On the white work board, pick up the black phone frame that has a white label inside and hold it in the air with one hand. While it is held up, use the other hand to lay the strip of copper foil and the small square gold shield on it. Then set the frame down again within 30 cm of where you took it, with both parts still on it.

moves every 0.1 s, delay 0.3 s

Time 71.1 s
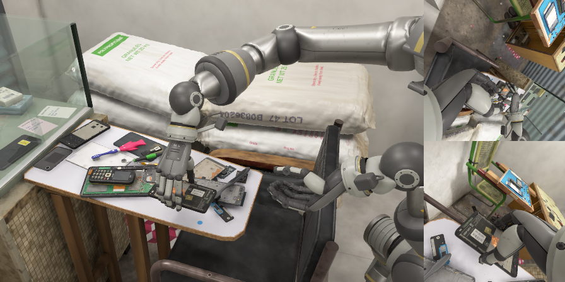C535 R486647405509600500465504407065t512501605i517580607m503577605r489577602l476577591e548589476 L530609377413494548514402513024t513479604i517443605m504443605r489442602l477440592e623643337

hold
R500500500t500517500
hold
R500501500
R500506500501500500500
R500512499502499500500
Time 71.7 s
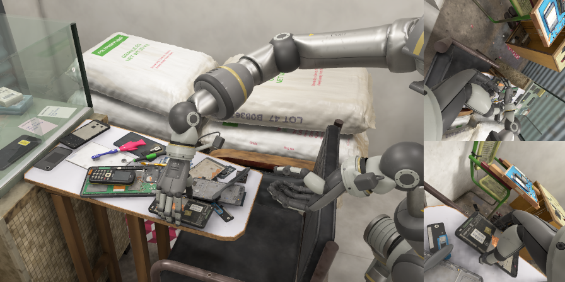C535 R486654406509600501466504406065t512501605i517580607m503577605r489577602l476577591e547591475 L530609377413494548514402513024t513479604i517443605m504443605r489442602l477440592e623643337

R500513499
R500509500
R500504501
Rt499513500i500497500m501493499r500497500
Rt500504500i500499500m500498500r500499500
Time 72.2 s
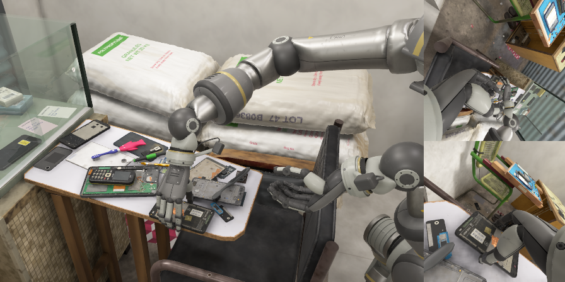C535 R486659406509600503466505406065t512501605i517580607m503577605r489577602l476577591e547593473 L530609377413494548514402513024t513479604i517443605m504443605r489442602l477440592e623643337

Rt500500501i500501500m500501500r500501500
Rt500501500l500501500
Rt500501500i500502499m500502500r500502500l501500500
Rt501500500l500501500
Rt500498500i500501500m500503500r500503500l500503499
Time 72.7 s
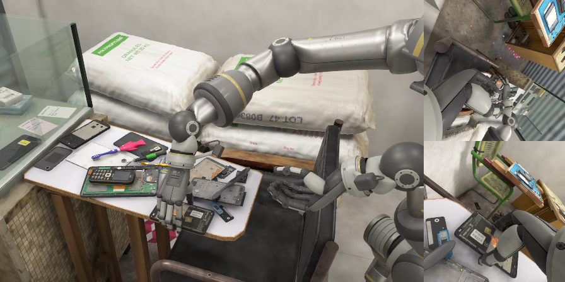C535 R486660406509600502466505406068t512498605i517580607m503578605r489578602l476578591e547593473 L530609377413494548514402513024t513479604i517443605m504443605r489442602l477440592e623643337

Rt500498500
Ri500503499l500502499
Rt500499500m500502500r500502500
Rt500498500i500505499m500504500r500505500l500502499
Rt500498500i500507498m500504500l500504498
